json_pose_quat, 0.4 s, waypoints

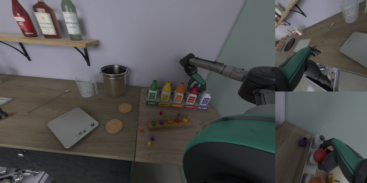R 335 -693 137, 0 -1 -100, -80 -60 0, 42, tips 4 18 123, 26 75 125, 7 77 125, -10 42 56, -22 41 51. L 572 208 153, 0 0 -100, -100 0 0, 96, tips 15 12 123, 21 -106 124, 4 -106 125, -13 -107 122, -28 -104 102. Base. Head -36 29. Camera 122 -53 474, 66 -51 -56, -58 -81 6
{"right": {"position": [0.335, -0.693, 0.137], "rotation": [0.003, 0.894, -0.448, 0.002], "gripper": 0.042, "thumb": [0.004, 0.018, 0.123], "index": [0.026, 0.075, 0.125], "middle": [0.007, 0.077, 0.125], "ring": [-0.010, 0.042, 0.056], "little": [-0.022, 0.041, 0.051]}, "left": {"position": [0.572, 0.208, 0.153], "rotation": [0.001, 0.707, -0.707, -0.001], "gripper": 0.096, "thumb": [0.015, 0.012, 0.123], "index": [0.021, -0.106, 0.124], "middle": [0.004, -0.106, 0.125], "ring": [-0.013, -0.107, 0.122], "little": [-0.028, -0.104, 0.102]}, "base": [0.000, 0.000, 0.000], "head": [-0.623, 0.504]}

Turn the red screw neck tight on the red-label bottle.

{"right": {"position": [0.337, -0.693, 0.139], "rotation": [0.001, 0.874, -0.487, 0.000], "gripper": 0.027, "thumb": [0.025, 0.038, 0.120], "index": [0.023, 0.065, 0.123], "middle": [0.006, 0.064, 0.122], "ring": [-0.010, 0.043, 0.056], "little": [-0.021, 0.041, 0.051]}, "left": {"position": [0.572, 0.207, 0.153]}}
